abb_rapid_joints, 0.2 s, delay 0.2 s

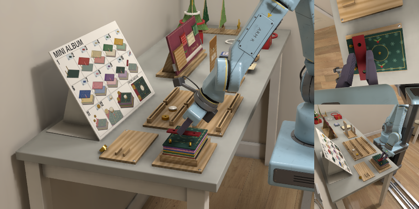R joints -76 23 -25 123 130 -23 111, 400 338 86, 58 4 -82, 0 -100 -5, 22. Torso joints 418. Camera 22 1585 683, 32 -87 -38, -94 -34 -2
MoveAbsJ [-75.8,23.0,-25.3,123.4,130.4,-23.5,111.3], vmax, fine, tool0;
g_MoveTo 22.4;
Set_torso [417.7];

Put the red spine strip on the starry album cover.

MoveAbsJ [-75.3,23.7,-24.4,122.3,131.5,-24.0,110.8], vmax, fine, tool0;
g_MoveTo 0.0;
